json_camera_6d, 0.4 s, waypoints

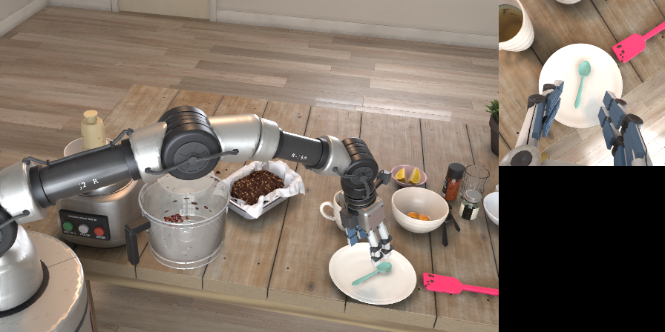R 261 172 1285, 24 70 68, 54 48 -69, 65. Camera 1731, 3 -83 -56
{"arm": {"position": [0.261, 0.172, 1.285], "rotation": [0.805, -0.533, 0.261, 0.542, 0.482, -0.688], "gripper": 0.065}}

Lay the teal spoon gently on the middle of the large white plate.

{"arm": {"position": [0.252, 0.127, 1.244], "rotation": [0.808, -0.527, 0.263, 0.541, 0.489, -0.684], "gripper": 0.080}}
